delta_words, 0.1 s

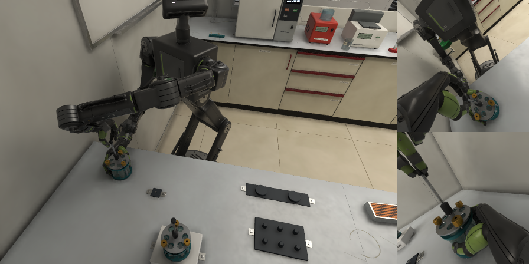R -336 787 601, 44 36 -82, -85 -12 -51, 71, tips 15 11 124, 21 104 125, 4 91 126, -13 93 122, -27 93 108. L -336 620 603, -1 100 0, -28 0 -96, 24, tips 15 -27 124, 24 -67 125, 6 -65 125, -10 -40 60, -21 -39 54. Base. Camera 824, 1 69 73, 100 -1 0

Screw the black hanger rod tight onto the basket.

R right 0 tipaway 0 close 15t499525497i501489503m500491499r500496500l500500500 L up 1 near 1 ccw 27 close 2t500498500i500501500m501500500r500500502l500500501 B500500500
